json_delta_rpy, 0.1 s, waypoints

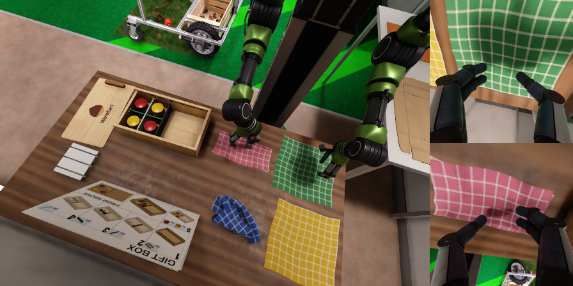R 392 -136 60, 6 -1 -100, 35 -94 4, 50, tips 0 -34 145, 12 33 147, -12 33 146. L 374 215 62, 19 -1 -98, -98 0 -19, 50, tips 0 35 146, 12 -33 146, -12 -33 147. Base. Camera 777 -179 813, -41 -8 -91, -34 94 7

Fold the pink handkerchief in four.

{"right": {"position": {"x": 8.1, "y": 17.5, "z": -7.6}, "rotation": {"roll": 0.6, "pitch": 3.4, "yaw": -18.6}, "grip": 0.40, "thumb": {"thumb_x": 0.0, "thumb_y": -1.4, "thumb_z": -0.1}, "index": {"index_x": 0.0, "index_y": 0.1, "index_z": -0.1}, "middle": {"middle_x": 0.0, "middle_y": 0.0, "middle_z": -0.1}}, "left": {"position": {"x": 4.1, "y": 57.3, "z": -9.9}, "rotation": {"roll": 0.6, "pitch": 3.0, "yaw": -0.1}, "thumb": {"thumb_x": 0.0, "thumb_y": 0.7, "thumb_z": -0.4}, "index": {"index_x": 0.0, "index_y": -0.1, "index_z": -0.1}, "middle": {"middle_x": 0.0, "middle_y": -0.1, "middle_z": -0.1}}, "base": {"forward": 0.1, "left": -0.2, "turn_left": 0.0}}
